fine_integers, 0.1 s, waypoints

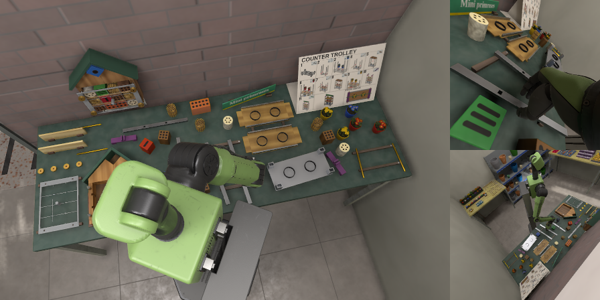R 100 -360 39, -5 3 -100, -78 -63 2, 30, tips 15 24 124, 24 69 126, 6 69 125, -10 40 66. Base. Camera -100 50 1381, 14 -36 -92, -94 -35 -1
10049,-36034,3925,-28286,13561,970,2966,1518,2450,12435,2355,6913,12568,599,6919,12536,-1013,4048,6592,0,0,0

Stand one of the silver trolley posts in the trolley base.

10016,-36064,2123,-28104,13544,926,2917,1532,2479,12450,2354,6932,12572,597,6868,12479,-1013,4043,6629,-11,0,8
